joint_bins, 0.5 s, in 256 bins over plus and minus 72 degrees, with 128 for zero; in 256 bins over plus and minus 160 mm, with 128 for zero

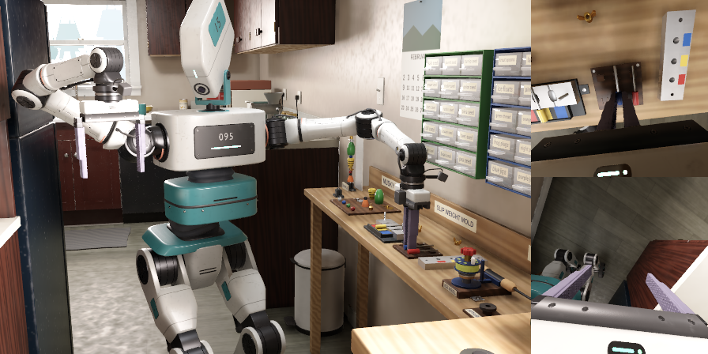R joints 19 122 9 116 -49 101 -153, 281 -383 277, 0 0 -100, 0 -100 0, 128. L joints 101 49 -113 75 -79 78 -88, 543 368 23, 0 0 -100, 93 -36 0, 13. Torso joints 238. Base. Camera 1605 -788 510, -83 53 -19, 54 84 -1

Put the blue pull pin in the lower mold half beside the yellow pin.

128 128 128 128 128 128 128 255 144 137 127 141 130 139 131 18 128 128 128 128
